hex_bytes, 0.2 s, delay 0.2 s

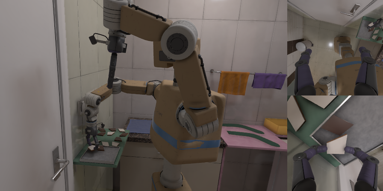R -292 566 992, 1 100 0, 68 0 -73, 42, tips 0 -27 131, 0 31 131. L -111 91 609, -15 99 -3, -17 0 99, 126, tips 0 75 146, 0 -74 147. Base. Camera 604, 1 22 98, 100 -4 0

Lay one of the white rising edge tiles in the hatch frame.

7778FF80C8057F9B42C948008008008008008008007F9801800800800000800800800800800800800800800
